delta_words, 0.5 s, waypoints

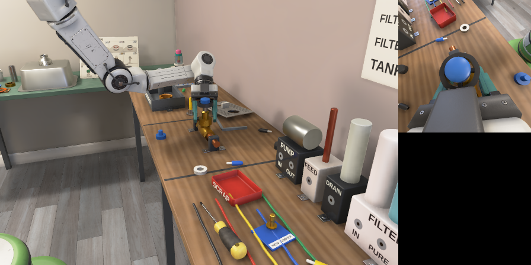R 15 414 1032, 1 71 -71, -100 0 -1, 57. Camera 497, -1 41 91, 100 1 0

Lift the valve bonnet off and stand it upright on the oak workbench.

R near 1 cw 1 close 44
